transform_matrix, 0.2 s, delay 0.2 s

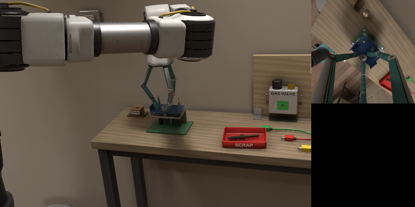R 584 -168 95, -1 0 -100, 44 -90 0, 31, tips 0 -22 199, 19 11 199, -19 11 200. Base. Camera -429 -867 597, 75 55 -37, 55 -83 -10
matrix: 0.896 0.443 -0.006 0.584 0.443 -0.896 0.002 -0.168 -0.004 -0.005 -1.000 0.095; gripper: 0.031; thumb: 0.000 -0.022 0.199; index: 0.019 0.011 0.199; middle: -0.019 0.011 0.200
base: 0.000 0.000 0.000

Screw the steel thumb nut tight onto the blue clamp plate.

matrix: 0.896 0.445 -0.007 0.584 0.445 -0.896 0.004 -0.168 -0.004 -0.006 -1.000 0.095; gripper: 0.022; thumb: 0.000 -0.017 0.199; index: 0.015 0.009 0.199; middle: -0.014 0.008 0.200
